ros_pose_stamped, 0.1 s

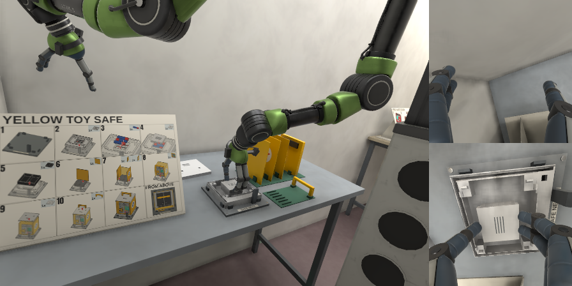R 321 70 42, -1 0 -100, -98 18 1, 53, tips 0 -37 145, 12 34 147, -12 34 147. L 702 479 339, 59 -2 -80, -50 -80 -35, 126, tips 0 75 145, 12 -74 147, -12 -74 147. Base. Camera -138 570 410, 72 -62 -32, -62 -78 11
right_pose: {position: {x: 0.3213, y: 0.0704, z: 0.0421}, orientation: {x: 0.641, y: -0.767, z: -0.005, w: 0.002}}
right_gripper: {position: 0.0534}
right_thumb: {thumb_x: 0.0000, thumb_y: -0.0369, thumb_z: 0.1450}
right_index: {index_x: 0.0115, index_y: 0.0336, index_z: 0.1466}
right_middle: {middle_x: -0.0115, middle_y: 0.0337, middle_z: 0.1468}
left_pose: {position: {x: 0.7016, y: 0.4791, z: 0.3390}, orientation: {x: -0.899, y: 0.307, z: -0.299, w: 0.092}}
left_gripper: {position: 0.1261}
left_thumb: {thumb_x: 0.0000, thumb_y: 0.0752, thumb_z: 0.1454}
left_index: {index_x: 0.0115, index_y: -0.0741, index_z: 0.1465}
left_middle: {middle_x: -0.0115, middle_y: -0.0741, middle_z: 0.1465}
base: {forward: 0.0000, left: 0.0000, turn_left: 0.000}

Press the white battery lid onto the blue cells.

right_pose: {position: {x: 0.3211, y: 0.0704, z: 0.0355}, orientation: {x: 0.641, y: -0.767, z: -0.008, w: 0.006}}
right_gripper: {position: 0.0384}
right_thumb: {thumb_x: 0.0000, thumb_y: -0.0260, thumb_z: 0.1435}
right_index: {index_x: 0.0115, index_y: 0.0246, index_z: 0.1454}
right_middle: {middle_x: -0.0115, middle_y: 0.0247, middle_z: 0.1455}
left_pose: {position: {x: 0.7018, y: 0.4793, z: 0.3388}, orientation: {x: -0.899, y: 0.307, z: -0.298, w: 0.091}}
base: {forward: 0.0001, left: 0.0001, turn_left: 0.000}
